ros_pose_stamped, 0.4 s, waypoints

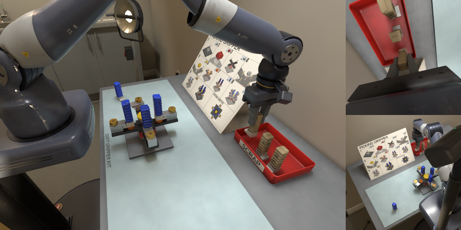R 671 -139 104, 0 1 -100, -100 2 0, 24. Base. Camera 293 -478 466, 23 76 -61, 95 -31 -3
pose: {position: {x: 0.6714, y: -0.1391, z: 0.1038}, orientation: {x: -0.700, y: 0.714, z: 0.001, w: 0.002}}
gripper: {position: 0.0239}
base: {forward: 0.0000, left: 0.0000, turn_left: 0.000}

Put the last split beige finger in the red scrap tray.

pose: {position: {x: 0.6714, y: -0.1391, z: 0.0675}, orientation: {x: -0.700, y: 0.714, z: -0.001, w: 0.004}}
gripper: {position: 0.0004}
base: {forward: 0.0003, left: 0.0000, turn_left: 0.000}
